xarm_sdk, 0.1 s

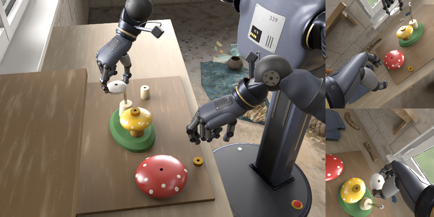R 587 -82 227, 1 0 -100, 98 18 1, 34, tips 15 13 124, 15 80 126, 6 44 65, -10 42 58, -22 41 52. L 471 220 215, 0 0 -100, -86 50 0, 54, tips 15 -12 124, 23 -81 125, 6 -81 126, -10 -40 66, -21 -39 59. Base. Camera 859 674 793, -38 -67 -64, -87 50 -1
right.set_servo_cartesian([587.1, -81.5, 227.4, 179.5, 0.0, 100.2])
right.set_gripper_position(299)
right.move_thumb(14.8, 13.3, 124.5)
right.move_index(14.8, 80.0, 125.6)
right.move_middle(6.1, 44.1, 64.7)
right.move_ring(-10.4, 41.8, 57.9)
right.move_little(-21.6, 41.5, 52.3)
left.set_servo_cartesian([470.7, 220.0, 214.9, -180.0, -0.3, -120.3])
left.set_gripper_position(480)
left.move_thumb(15.1, -12.2, 124.0)
left.move_index(23.4, -81.2, 125.3)
left.move_middle(6.2, -81.4, 125.5)
left.move_ring(-9.8, -40.3, 65.9)
left.move_little(-21.1, -39.4, 59.2)
base.move(0.0, 0.0, 0.0)

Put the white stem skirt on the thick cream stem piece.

right.set_servo_cartesian([560.2, -117.4, 238.3, 179.5, 0.0, 102.7])
right.set_gripper_position(166)
right.move_thumb(15.0, 20.4, 123.3)
right.move_index(15.1, 72.3, 124.6)
right.move_middle(6.1, 44.1, 65.1)
right.move_ring(-10.6, 42.0, 57.8)
right.move_little(-20.9, 40.7, 52.9)
left.set_servo_cartesian([470.6, 219.9, 214.9, -180.0, -0.2, -120.3])
left.set_gripper_position(485)
left.move_thumb(14.8, -11.9, 124.0)
left.move_index(23.4, -81.7, 125.3)
left.move_middle(5.6, -82.1, 125.5)
left.move_ring(-9.9, -40.5, 65.2)
left.move_little(-21.5, -39.4, 58.6)
